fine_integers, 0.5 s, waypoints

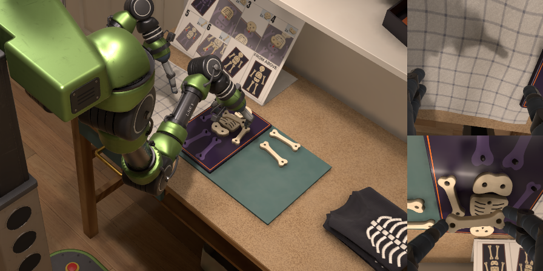R 620 -117 879, 35 6 -93, -18 98 0, 70, tips 0 -43 145, 12 44 147, -12 44 146. L 540 139 913, -1 0 -100, 9 -100 0, 126, tips 0 75 145, 12 -74 147, -12 -74 147. Base. Camera -484 -903 2248, 53 43 -73, 69 -72 7
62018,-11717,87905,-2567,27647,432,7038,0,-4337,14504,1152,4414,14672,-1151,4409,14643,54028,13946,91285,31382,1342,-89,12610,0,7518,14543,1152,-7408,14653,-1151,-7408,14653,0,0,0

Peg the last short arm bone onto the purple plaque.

62063,-7116,86784,-11274,27284,-405,5577,0,-2944,14345,1151,3210,14572,-1151,3213,14544,54021,13930,91289,31388,1342,-91,12610,0,7519,14542,1152,-7410,14652,-1151,-7410,14652,-1,5,1
